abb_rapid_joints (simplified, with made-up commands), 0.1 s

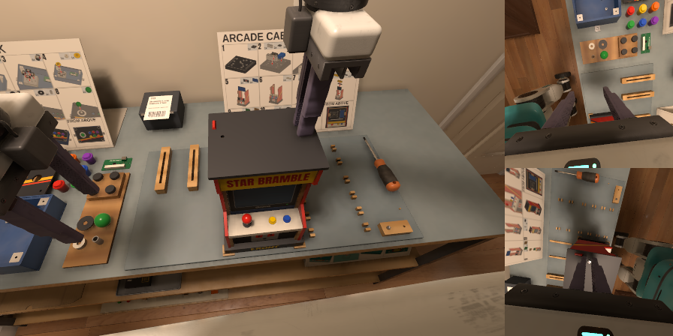R joints 139 29 -123 107 129 -76 151, 399 -129 295, 0 0 -100, -100 1 0, 14. L joints 134 57 -122 131 -69 80 154, 329 230 228, 0 0 -100, 100 -4 0, 70. Torso joints 387. Base. Head -8 54. Camera 142 -10 547, 58 -8 -81, -14 -99 0
T_ROB_R: MoveAbsJ [138.7,29.3,-122.6,107.4,129.0,-76.1,151.2], v10, fine, tool0;
T_ROB_R: g_MoveTo 13.6;
T_ROB_L: MoveAbsJ [133.6,57.0,-122.3,131.1,-69.3,80.5,153.7], v10, fine, tool0;
T_ROB_L: g_MoveTo 70.0;
Set_torso [387.3];
Set_base [0.0,0.0,0.0];
Set_head [-8.0,54.0];

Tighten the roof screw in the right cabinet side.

T_ROB_R: MoveAbsJ [137.5,30.0,-120.8,107.2,128.0,-77.5,139.5], v80, fine, tool0;
T_ROB_L: MoveAbsJ [133.7,57.0,-122.2,131.1,-69.1,80.6,153.7], v10, fine, tool0;
Set_torso [386.4];
